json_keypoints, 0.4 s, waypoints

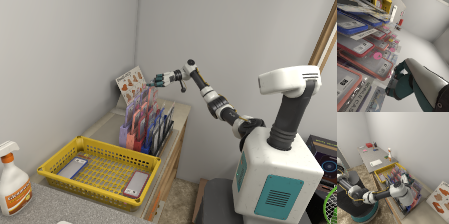R 528 -612 1196, 97 1 -26, -1 100 0, 40, tips 15 19 124, 21 42 64, 4 107 125, -10 38 59, -21 38 54. Base. Camera 278 599 1650, 9 -89 -45, -98 -17 13
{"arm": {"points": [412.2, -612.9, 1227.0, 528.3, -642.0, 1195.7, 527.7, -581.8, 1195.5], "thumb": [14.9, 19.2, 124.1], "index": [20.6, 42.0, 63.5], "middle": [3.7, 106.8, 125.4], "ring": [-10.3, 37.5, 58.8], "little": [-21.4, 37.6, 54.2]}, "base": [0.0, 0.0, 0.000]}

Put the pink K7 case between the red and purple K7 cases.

{"arm": {"points": [412.7, -606.7, 1220.9, 528.7, -629.6, 1190.5, 528.2, -584.6, 1188.1], "thumb": [14.4, 25.6, 123.5], "index": [20.6, 41.9, 63.5], "middle": [4.0, 100.3, 126.6], "ring": [-10.2, 37.8, 59.1], "little": [-20.6, 37.4, 54.4]}, "base": [-0.1, 0.0, 0.000]}
